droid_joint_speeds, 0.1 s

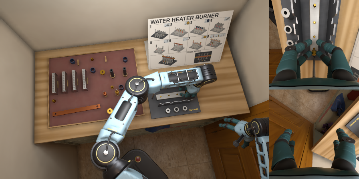R joints 78 18 -73 72 -106 99 141, 547 -78 135, 0 0 -100, 0 100 0, 112, tips 19 -66 131, 19 66 131, -19 66 131, -19 -66 131. L joints 77 28 -80 63 78 -100 -91, 548 221 79, -17 12 -98, 57 82 0, 9, tips 19 13 131, 19 -13 131, -19 -14 131, -19 14 131. Torso joints 716. Base. Camera 150 175 1077, 21 22 -95, 73 -68 0

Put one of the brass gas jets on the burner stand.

[0.00, 0.00, 0.00, 0.00, 0.00, 0.00, 0.00, 0.00, 0.000, 0.000, 0.000, 0.000, 0.000, 0.000, 0.000, 0.000, 0.000, 0.000, 0.000, 0.000, -0.11, -0.04, -0.03, -0.08, -0.06, 0.13, -0.03, 0.92, 0.000, 0.000, 0.000, 0.000, 0.000, 0.000, 0.000, 0.000, 0.000, 0.000, 0.000, 0.000, 0.000, 0.000, 0.000, 0.00]
